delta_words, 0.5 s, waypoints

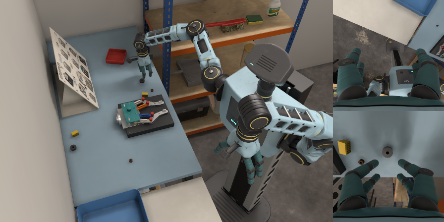R -88 1308 1399, 9 100 2, -32 1 95, 40, tips 18 -28 131, 19 28 131, -19 28 131, -19 -28 131. L 226 843 531, 0 100 0, -65 0 76, 112, tips 19 66 131, 19 -66 131, -19 -66 131, -19 66 131. Base. Camera 1375, 2 76 65, 100 -2 0

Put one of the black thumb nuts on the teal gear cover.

R left 6 down 43 near 1 ccw 12t500501500i500500500m500500500r500500500 L right 0 tipaway 0
